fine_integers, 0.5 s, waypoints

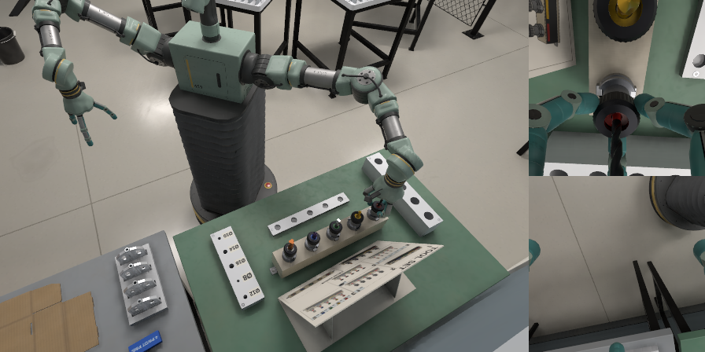R 397 -335 238, 0 0 -100, 0 100 0, 142, tips 0 -82 147, 71 41 147, -71 41 147. L 331 720 138, 0 0 -100, -18 -98 0, 36, tips 0 26 146, 24 -13 146, -22 -12 146. Base. Camera 972 519 1044, -56 -18 -80, -32 95 1
39706,-33501,23774,-3,-31393,-24,14210,0,-8183,14668,7070,4080,14674,-7071,4081,14674,33089,72018,13832,31246,-2908,-19,3618,0,2598,14627,2362,-1310,14563,-2212,-1224,14592,0,0,0

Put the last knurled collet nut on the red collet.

39733,-33429,23795,-2,-31403,-27,14210,0,-8180,14669,7068,4079,14675,-7068,4079,14675,33185,72093,13797,31363,1918,-43,4296,0,3055,14651,2678,-1515,14581,-2547,-1422,14619,-27,-38,3
